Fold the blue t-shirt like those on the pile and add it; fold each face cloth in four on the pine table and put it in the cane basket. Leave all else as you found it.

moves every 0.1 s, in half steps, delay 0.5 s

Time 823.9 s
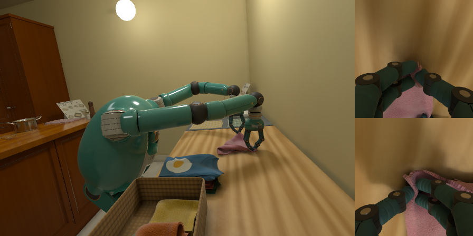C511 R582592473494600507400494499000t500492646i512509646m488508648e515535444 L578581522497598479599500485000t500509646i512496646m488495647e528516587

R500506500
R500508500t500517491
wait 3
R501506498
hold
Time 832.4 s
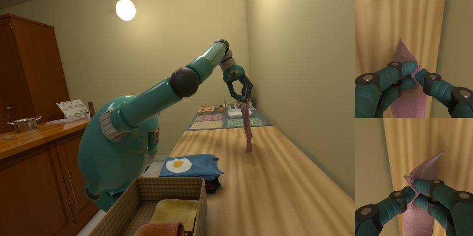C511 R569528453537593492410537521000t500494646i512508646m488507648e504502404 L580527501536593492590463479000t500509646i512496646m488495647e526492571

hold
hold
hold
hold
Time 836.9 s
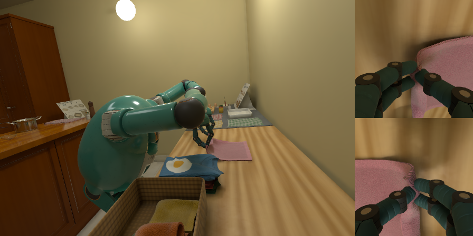C511 R521577464515599497404515523000t500494646i512508646m488507648e505526393 L533576513507595469596486477000t500509646i512496646m488495647e513511603

R513494495501500503500 L513494495501500503500
R520490494500500504500 L520492494503500503500
R525488494502500505500 L527490494503498503500
R528490491502500505500 L532490492502498505500
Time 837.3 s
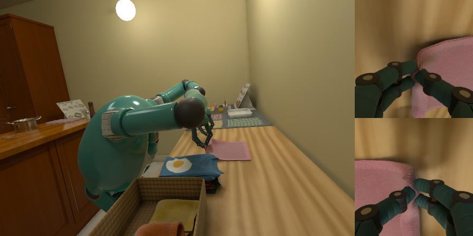C511 R521577464514599496404514523000t500494646i512508646m488507648e505526393 L533576513507595470596486477000t500509646i512496646m488495647e513511603

R531490490502500505500 L533490491504500506500
R533490491502498505500 L535492490504498506500
R537492490502498505500 L540494489505498504500e519490471
R540496489501500507500 L542496488505498504500
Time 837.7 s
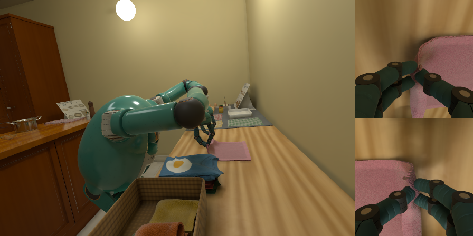C511 R526575463510599498403511523000t500494646i512508646m488507648e505525392 L538574511504596471597489477000t500509646i512496646m488495647e516510601

R542498488501500507500 L545496487504498506500
R545500487502500505500e505500509 L547500488506500507500
R547504488502500505500e506498511 L547504488506500505500
R547504488503500508500 L547506488506500505500
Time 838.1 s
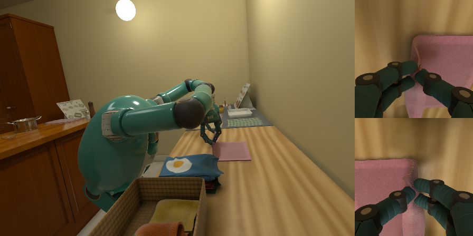C511 R532573461506600499403507522000t500494646i512508646m488507648e505526392 L545573510500597474597494478000t500509646i512496646m488495647e520509595

R547508488503500508500 L544508489506500505500
R544516489501500507500 L544514489506500507500
R542520490501500507500 L542520488506500507500
R539524491502500505500 L540524489506500505500
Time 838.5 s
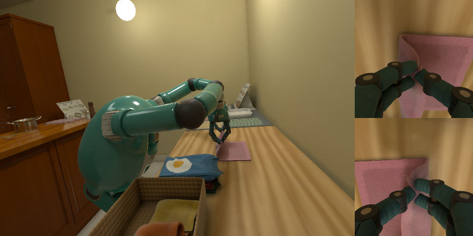C511 R542573458501600500403501522000t500494646i512508646m488507648e506526394 L555573507496597478598499478000t500509646i512496646m488495647e526509588

R536524492502500505500 L537526490506500505500
R533524491502500505500 L532526492505500504500
R529526493500500504500 L529526493505500504500
R527524494500500504500 L527524493
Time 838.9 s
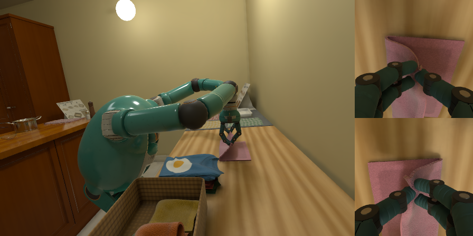C511 R552576456494600502403494522000t500494646i512508646m488507648e508528398 L564576505490598483597506478000t500509646i512496646m488495647e532512579

R524522495 L523524493504500502500
R520520494501500503500 L520520496504500502500
R515520496 L517520497503500503500
R511514496 L512514497
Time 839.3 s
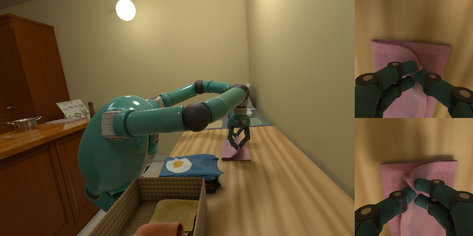C511 R560583454489599503403489522000t500494646i512508646m488507648e511532403 L572582503486598487597511478000t500509646i512496646m488495647e536515571

R505506498500500500500 L505506498
hold
R499500502
hold
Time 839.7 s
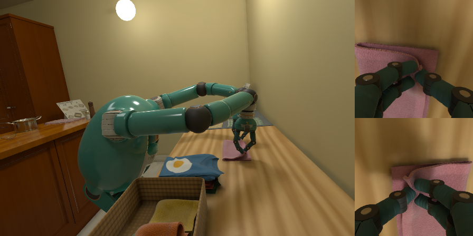C511 R564587453487599503403486522000t500494646i512508646m488507648e512534407 L577587502484598489597514479000t500509646i512496646m488495647e538519566

hold
R503500499m500485493 L502500501i500511495
R504500500t500508494i500496497m500493495 L504500500t500491495i500504497m500506496
R505500498t500492499i500508500m500507499 L505500498t500506499i500489500m500491499
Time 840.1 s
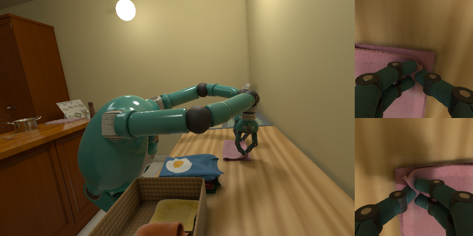C511 R564587453487599503403486522000t500494646i512508646m488507648e512534407 L577587502484598489597514478000t500509646i512496646m488495647e538519565

R507500499t500480500i500517501m500517499 L507500499t500517500i500479501m500481500
R508498497t500478501i500518501m500519500 L508500497t500519500i500479501m500479500
R510498498t500485501i500512501 L508500497
R510498498t500494500i500505500m500507500 L510498498t500505500i500494500m500493500
R509498500t500499500m500502500 L510498498m500498500
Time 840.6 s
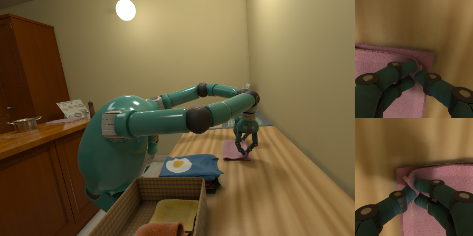C511 R565587453487599503403486522000t500494645i512509646m488508647e512534408 L577587502484598489597513478000t500509645i512495646m488494647e539519564

R510498498 L510498498
R510498498 L510498498
R512498497 L512498497
R512496497 L512498497
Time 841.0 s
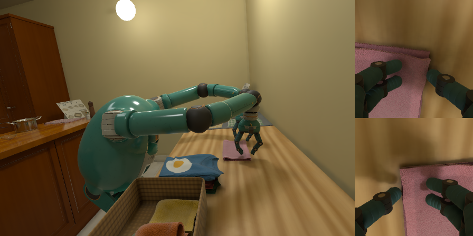C511 R567587452487599503403486522035t500473646i512525647m488525647e513534410 L579587501484598489597514479036t500527645i512475647m488474647e539520563

L507498499
hold
hold
R503484499t500498500i500502500m500502500 L503482499
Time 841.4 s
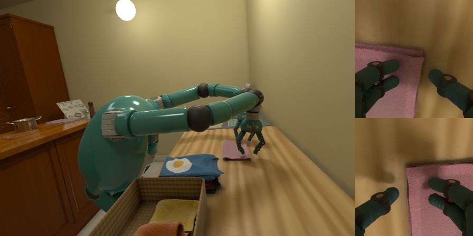C511 R569587452487599503403486522036t500472646i512526647m488526647e513534412 L581586501484598489597514479036t500527645i512474647m488474647e540520560

R504466500 L505466498
R502462501500502500500t500499500 L503462499
R500468500500506500500e499476502 L502468501502500501500
R499476497500514500500 L501474503503500499500
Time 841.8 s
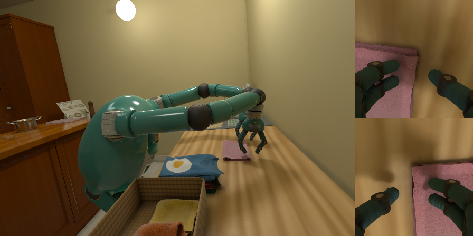C511 R570586452487599503403486522036t500472646i512526647m488526647e514533413 L583586501484598489597514478036t500527645i512474647m488474647e540521560

R496480498500522500500 L498478504502502496500
R490484498499528502500 L498480510502502496500
R486484496499530502500 L493480515502500496500
R482486496500530500500 L492482518503500497500
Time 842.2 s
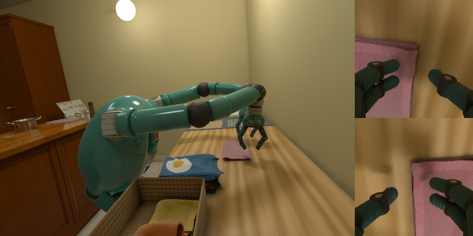C511 R571580452487599503404486523040t500471646i512528647m488528647e514529414 L583579501484598489597514479036t500527645i512474647m488474647e539518559

R479488497500532500500 L491482520503500497500
R476488496500534500500 L489484524502500496500
R475490497500536500500 L490486528502500495500
R475494497499536502500 L490488528504502495500
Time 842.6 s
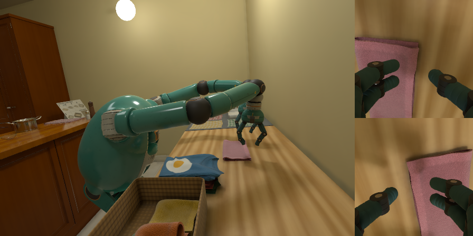C511 R569575451487599505409486540040t500471646i512528647m488528647e513527411 L583574502486599491597512478036t500527645i512474647m488474647e538515561

R477496498499536502500e488492473 L490490528503502497500e487484525
R481498498500538500500 L490490526503500497500
R483498499498538499500 L492490527502500496500
R485500500500538500500 L493492525502502496500
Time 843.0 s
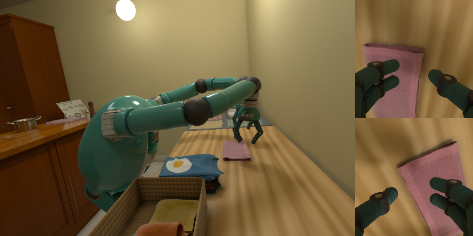C511 R565573451490599508422487561040t500471646i512528647m488528647e510527403 L581571507489599493597509478036t500527645i512474647m488474647e536512567

R487502501499538502500 L493492525502500496500
R487504501499536502500 L495492526503500497500
R488504501500534500500 L495492526503500497500
R488506501500534500500 L496494524502500496500
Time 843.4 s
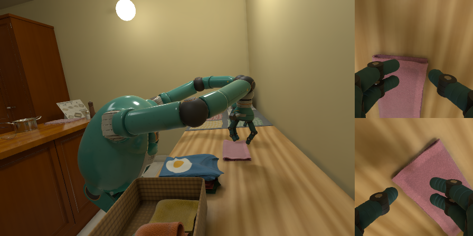C511 R559572450493599510445488583040t500471646i512528647m488528647e508526397 L579568514492600495597507478036t500527645i512474647m488474647e533509572

R488506501498534499500 L496494524502502496500
R491506500498532499500 L496494524
R493508501499530502500 L496496523503500499500
R493510501499528502500 L496498523503500497500
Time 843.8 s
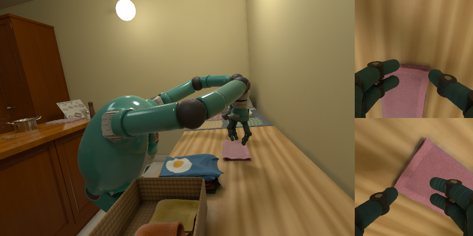C511 R557572450495599511467488594040t500471646i512528647m488528647e506527393 L577566519495600497597505477036t500527645i512474647m488474647e531508578

R493510501500526500500e493494490 L497498521
R493510501500524500500e493496490 L497498521501500498500
R495508502500522500500 L498498519502500496500
R497510503500520500500 L500500515
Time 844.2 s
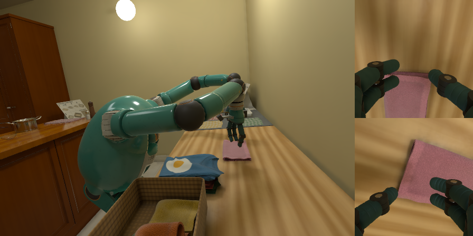C511 R555574451499599511492489599040t500471646i512528647m488528647e505527391 L576565524497600498597503477036t500527645i512474647m488474647e528507582

R497508501500516500500 L499500513
R497506501500510500500 L499500508
hold
hold
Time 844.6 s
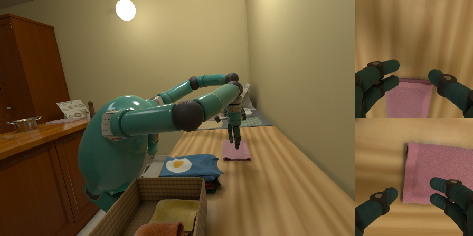C511 R553576451501599511511489599040t500471646i512528647m488528647e504527390 L576565529499600500597501477036t500527645i512474647m488474647e526507585

hold
R500508500
R500520500
R499530502498502499500
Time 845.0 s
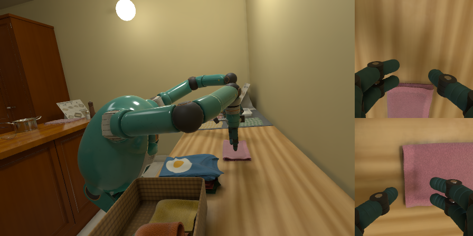C511 R553577451502599511522489597040t500471646i512528647m488528647e503528389 L576565531500600500597500477036t500527645i512474647m488474647e526507587

R500532504
R500534504500502500500
R499534502500502500500
R499530502
R499522502
